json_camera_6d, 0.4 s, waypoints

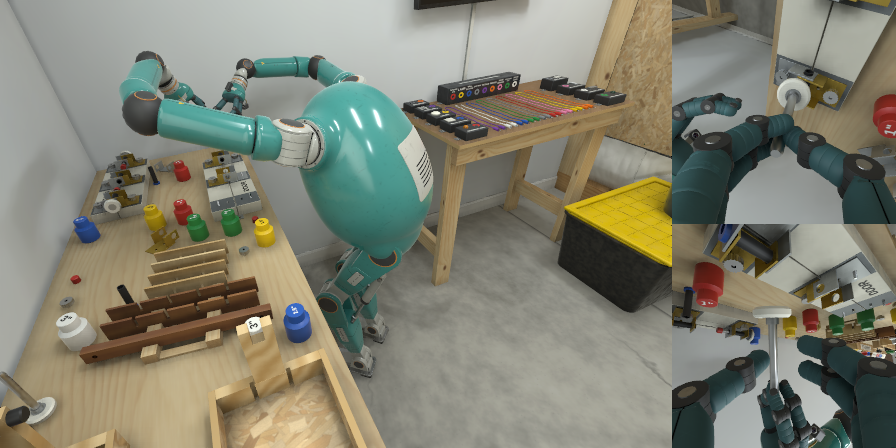R -411 -378 1271, -29 92 -27, 92 18 -36, 22, tips 0 -20 146, 12 19 147, -12 19 147. L -462 -355 1190, 26 40 88, -76 65 -6, 0, tips 0 7 144, 12 -1 143, -12 -11 148. Base. Camera 1443, -7 -82 -57
{"right": {"position": [-0.411, -0.378, 1.271], "rotation": [0.281, 0.354, 0.892, 0.916, 0.179, -0.360], "gripper": 0.022, "thumb": [0.000, -0.020, 0.146], "index": [0.012, 0.019, 0.147], "middle": [-0.012, 0.019, 0.147]}, "left": {"position": [-0.462, -0.355, 1.190], "rotation": [0.598, 0.649, -0.471, -0.757, 0.650, -0.065], "gripper": 0.000, "thumb": [0.000, 0.007, 0.144], "index": [0.012, -0.001, 0.143], "middle": [-0.012, -0.011, 0.148]}, "base": [0.000, 0.000, 0.000]}

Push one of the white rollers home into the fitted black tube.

{"right": {"position": [-0.411, -0.377, 1.272], "rotation": [0.283, 0.340, 0.897, 0.915, 0.185, -0.358], "gripper": 0.022, "thumb": [0.000, -0.020, 0.145], "index": [0.012, 0.019, 0.147], "middle": [-0.012, 0.020, 0.146]}, "left": {"position": [-0.443, -0.360, 1.196], "rotation": [0.655, 0.610, -0.446, -0.701, 0.711, -0.059], "gripper": 0.000, "thumb": [0.000, -0.005, 0.138], "index": [0.012, 0.003, 0.142], "middle": [-0.012, 0.007, 0.139]}, "base": [0.000, 0.000, 0.000]}
